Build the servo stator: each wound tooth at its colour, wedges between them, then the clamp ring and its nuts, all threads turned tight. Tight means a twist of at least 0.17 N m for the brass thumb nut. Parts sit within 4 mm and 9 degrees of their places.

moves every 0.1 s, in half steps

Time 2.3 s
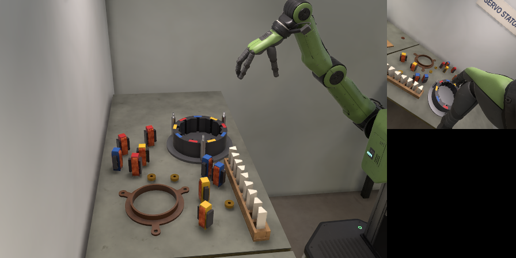C530 R553606519500600500401500487096t515488623i521606624m504606625r487607622e620613544

hold
R500498500
R500492500e500492500
R500482500e498484499
R500474500e498476499
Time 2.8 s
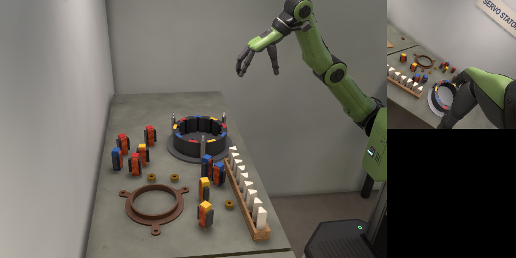C530 R553603519500600500401500487096t515488623i521606624m504606625r487607622e620611544

R500468500e500468500
R500462500e502460501
R500454500e510448502
R500446500e516440502
R501442498e516438502
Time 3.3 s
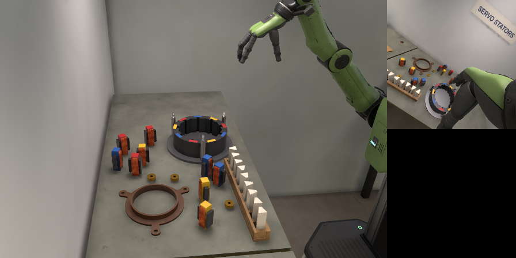C530 R553593519500600500401500487096t515488623i521606624m504606625r487607622e621599545

R499448497e508446501
R496454499e500456500
R496454499e500456500
R498452499e500454500
R500452500e500456500
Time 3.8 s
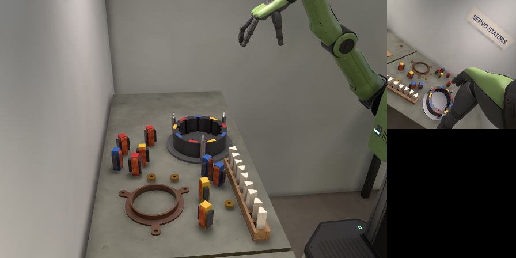C530 R553579519499600500401499487096t515488623i521606624m504606625r487607622e622585545

R500454500e500456500
R498454499e500456500
R498452499e502454501
R498452499e502454501
R500450500e502452501
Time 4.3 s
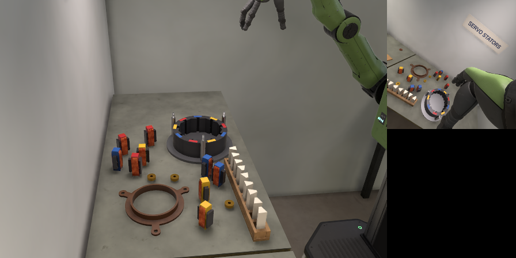C530 R553566519499600500401499487096t515488623i521606624m504606625r487607622e622573545

R500452500e502454501
R499452497e502454501
R499452497e502454501
R498452499e500454500
R498450499e502452501
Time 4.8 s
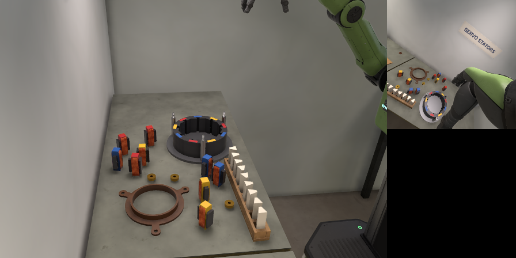C530 R553554519499600500401499487096t515488623i521606624m504606625r487607622e622560545

R498452499e502454501
R500452500e502454501
R498454499e500456500
R498454499e500456500
R498452499e500454500
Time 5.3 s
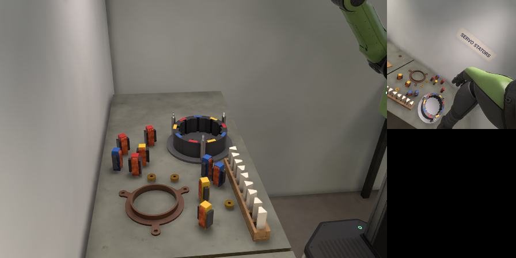C530 R553541519499600500401499487096t515488623i521606624m504606625r487607622e622548545

R498452499e500456500
R501452498e502454501
R501454498e498456499
R498458499e492464499
R498468499e482478498
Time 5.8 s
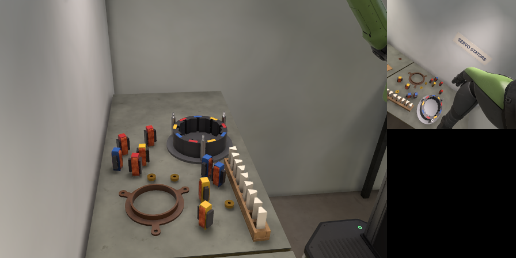C530 R553531519499600500401499487096t515488623i521606624m504606625r487607622e621536544

R498478499e487484500
R500486500e496488499
R502492501e500492500
hold
hold
hold
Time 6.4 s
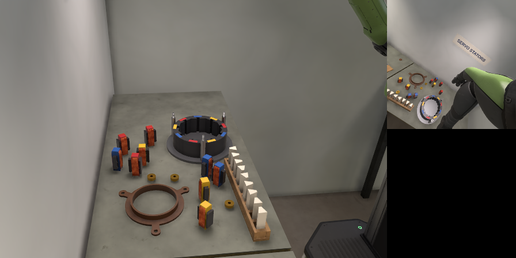C530 R553527519500600500401500487096t515488623i521606624m504606625r487607622e620534544

hold
Ri498500500m500487500r500495501
Ri496500500m500461491r500472499
Ri495500500m501443468r501440477
Rm502452453r502440452
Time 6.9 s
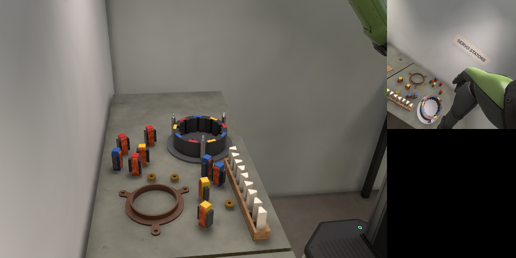C530 R553527519500600500401500487090t515488623i518605624m504580622r487589622e620534544

Ri498500500m502476459r505465451
Rm501494478r502491466
hold
Rr500500494
B500500503
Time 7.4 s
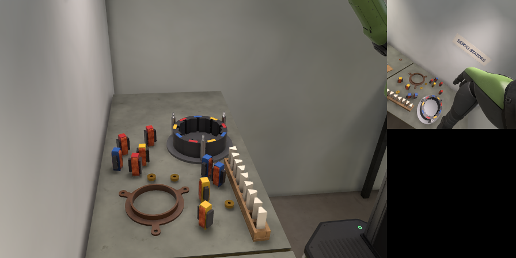C530 R553527519500600500401500487072t515488623i516605624m506544575r490540567e620533544

Rm500500499 B500500516
B500500535
R500500494 B500500550
B500500554
R502500494 B500500548
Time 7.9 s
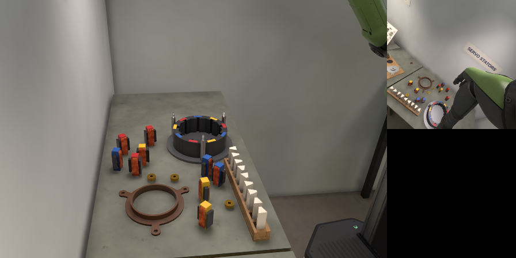C530 R555527503500600500403500476072t515488623i516605624m506544574r490540566e618534533

B500500533
B501500514
R499498508 B507500501
B519500498
B532500499
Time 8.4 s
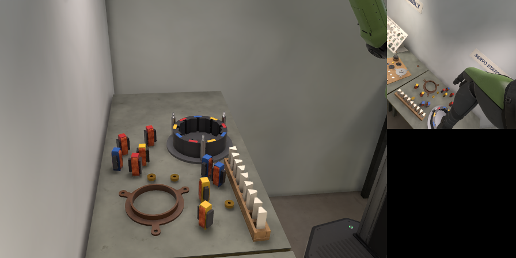C530 R557526491500600500405500468072t515488623i516605624m506544574r490540566e615533527

B543500499
B552500499
B558500500
B563500500
B564500500
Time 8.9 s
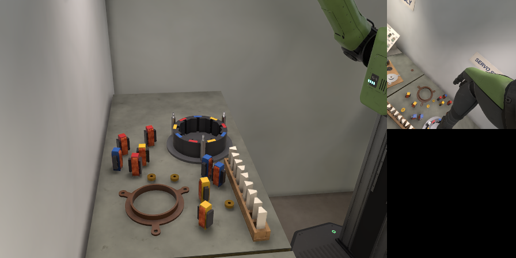C530 R528527482500600500405500469072t515488623i516605624m506544574r490540566e588534519

B564500500
B560500500
B554500500
B545500499
B535500499
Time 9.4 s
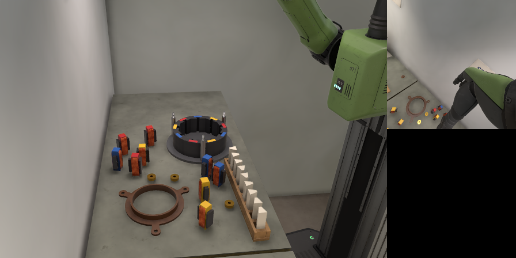C530 R497527472500600500405500469072t515488623i516605624m506544574r490540566e559534509

B524500500
B511500501
B502500508
B499500524
R505498498 B499500543
